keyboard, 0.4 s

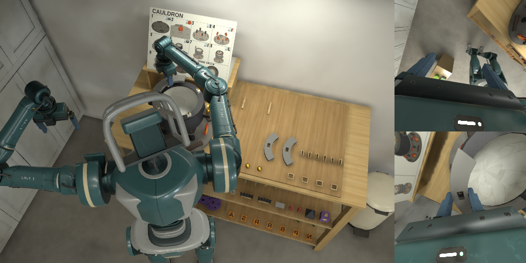R -176 1192 1069, -1 100 0, 48 1 -88, 36. L -552 1066 729, 0 100 0, 99 0 10, 110. Base. Camera 1469, -3 84 55, 100 4 0

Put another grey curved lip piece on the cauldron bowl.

R> f10 x36
